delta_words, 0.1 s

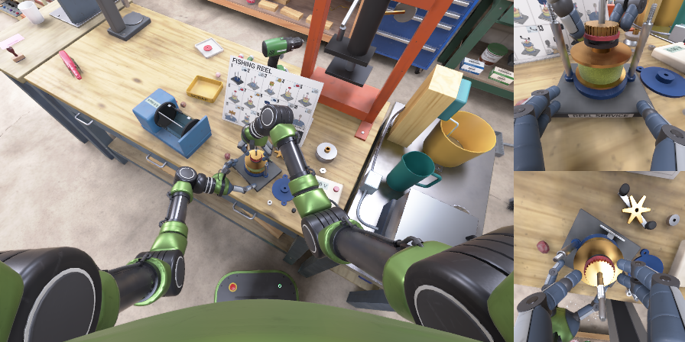R -3 783 479, 4 100 0, 98 -4 -21, 49, tips 0 -34 145, 12 33 147, -12 33 147. L -54 868 436, 67 45 59, 63 7 -78, 110, tips 0 63 146, 12 -63 147, -12 -64 147. Base. Camera 1802, 0 89 46, 100 0 0

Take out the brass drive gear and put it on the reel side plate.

R down 1 away 1 close 5t500504500i500496500m500496500 L down 11 near 3 tipleft 1 open 1t500500500i500500500m500501501 B500500500
